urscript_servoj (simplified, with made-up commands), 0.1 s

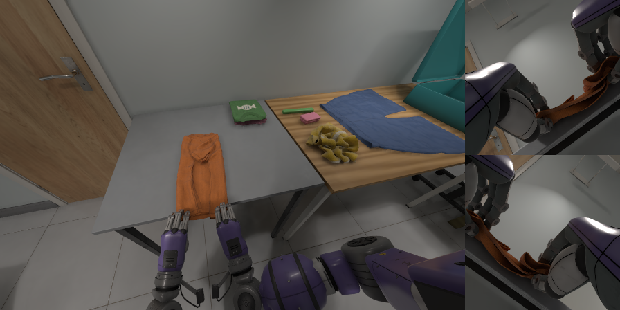R joints 48 29 -98 99 -89 -90 106, 387 -20 789, 93 5 -37, 36 12 93, 4, tips 16 39 123, 20 57 125, 4 59 125, -12 54 122. L joints 8 30 -41 104 -126 -49 129, 389 92 790, 92 -12 -37, -35 16 -92, 2, tips 17 -42 122, 21 -59 125, 4 -59 124, -13 -55 122. Torso joints 404. Base. Head -11 47. Camera 174 -16 1283, 67 -14 -73, -20 -98 0
right: servoj([0.8443, 0.4986, -1.7086, 1.7297, -1.5562, -1.5740, 1.8496])
right: rq_move(245)
right: set_thumb([0.016, 0.039, 0.123])
right: set_index([0.020, 0.057, 0.125])
right: set_middle([0.004, 0.059, 0.125])
right: set_ring([-0.012, 0.054, 0.122])
left: servoj([0.1394, 0.5250, -0.7210, 1.8228, -2.1935, -0.8627, 2.2536])
left: rq_move(249)
left: set_thumb([0.017, -0.042, 0.122])
left: set_index([0.021, -0.059, 0.125])
left: set_middle([0.004, -0.059, 0.124])
left: set_ring([-0.013, -0.055, 0.122])
set_torso([0.404])
set_base([0.000, 0.000, 0.0000])
set_head([-0.1995, 0.8207])

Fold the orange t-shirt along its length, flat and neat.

right: servoj([0.8335, 0.4998, -1.7130, 1.7362, -1.5673, -1.5818, 1.8433])
right: rq_move(255)
right: set_thumb([0.016, 0.046, 0.121])
right: set_index([0.020, 0.052, 0.123])
right: set_middle([0.004, 0.057, 0.124])
left: servoj([0.1259, 0.5310, -0.7256, 1.8299, -2.1987, -0.8743, 2.2518])
left: rq_move(255)
left: set_thumb([0.016, -0.047, 0.120])
left: set_index([0.021, -0.054, 0.123])
left: set_middle([0.004, -0.058, 0.124])
left: set_ring([-0.013, -0.056, 0.122])
set_head([-0.1970, 0.8206])
